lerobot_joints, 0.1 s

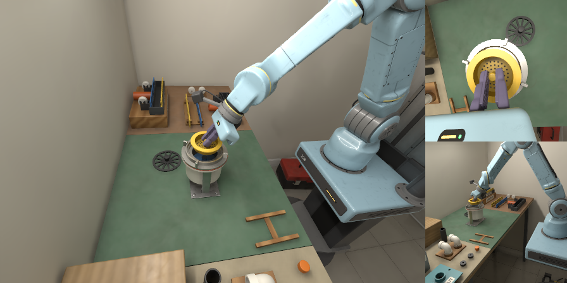R joints -13 25 -14 115 41 10 136, 611 20 169, 56 2 -83, 4 -100 1, 12. Torso joints 523. Camera 692 423 513, -18 -74 -65, -98 17 8
{"j1.pos": -13.4, "j2.pos": 25.0, "j3.pos": -14.4, "j4.pos": 114.9, "j5.pos": 40.8, "j6.pos": 10.1, "j7.pos": 135.8, "grip.pos": 17, "t1.pos": 523.0}

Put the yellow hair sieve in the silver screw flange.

{"j1.pos": -10.6, "j2.pos": 25.6, "j3.pos": -11.2, "j4.pos": 114.9, "j5.pos": 42.4, "j6.pos": 8.6, "j7.pos": 134.6, "grip.pos": 11, "t1.pos": 523.0}
